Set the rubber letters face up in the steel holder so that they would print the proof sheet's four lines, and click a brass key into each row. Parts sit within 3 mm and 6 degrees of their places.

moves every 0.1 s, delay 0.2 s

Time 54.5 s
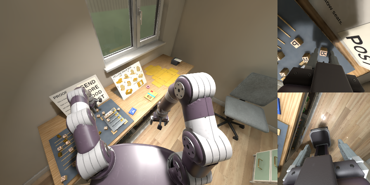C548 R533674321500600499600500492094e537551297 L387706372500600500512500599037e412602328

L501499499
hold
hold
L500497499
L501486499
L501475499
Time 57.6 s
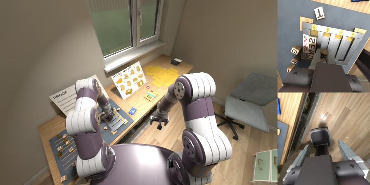C548 R532674321500600499600500492094e537552297 L430701350501600500571499430023e435579324

L500505498
L500505498500500501500
L500505498
L500505498
L499505498
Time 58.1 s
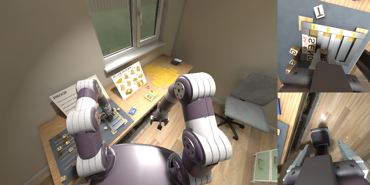C548 R532674321500600499600500492094e537552297 L429704349500600500571500430023e435581325

L499504498
hold
hold
L500499499
hold
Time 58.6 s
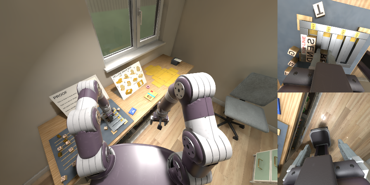C548 R532674321500600499600500492094e536552297 L429705349500600500571500430023e435583326

hold
hold
L500499499500500500510
L500499499500500500507
hold
hold
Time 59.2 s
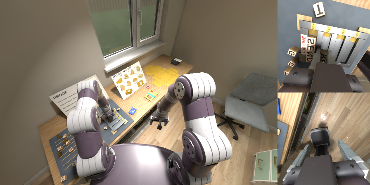C548 R532674321500600499600500492094e537552297 L429705349500600500571500430023e435583325

hold
hold
L501496499
L501487499
L500483496500498500500
L496486491500494500500
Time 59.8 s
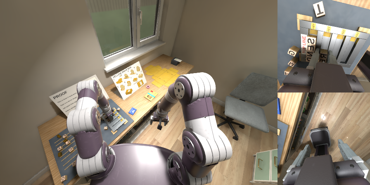C548 R532674321500600499600500492094e537552297 L429704349500600500571500430030e435581325

L491492481500486500507
L484495468500476500500
L477496455500466500500
L472496444500458500500
L469496438500454501500
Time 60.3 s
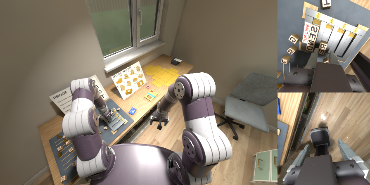C548 R532674321500600499600500492094e537552297 L424699339500600500587500451037e429575318

Re500500501 L468496436499452501500e468493462
Re500500502 L468497437499452500500e472497452
Re500500502 L469498437499452500500e477499445
L469499437500452500500
L469499436499451501500
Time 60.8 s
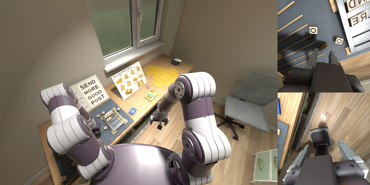C548 R533673321500600499600500492094e537551297 L407697308501600500595499532037e414571296

L468500436499451501500
L468502436499452500500
L469504436499452500500
L469504436499452501500
L471504438499454501500
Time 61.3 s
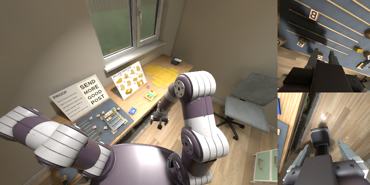C548 R533673321500600499600500492094e537551298 L390697276501600501536499593037e400571269

L474505444499458501500
L478505454498465500500
L485504468498476500500
L491503481499486501500
L496501491
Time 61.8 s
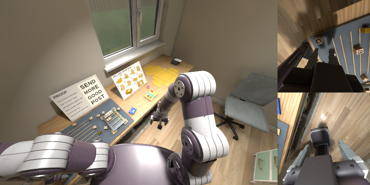C548 R533673321500600499600500492094e537551298 L376699249501600501465500594037e392574250

hold
L500499500
hold
hold
hold
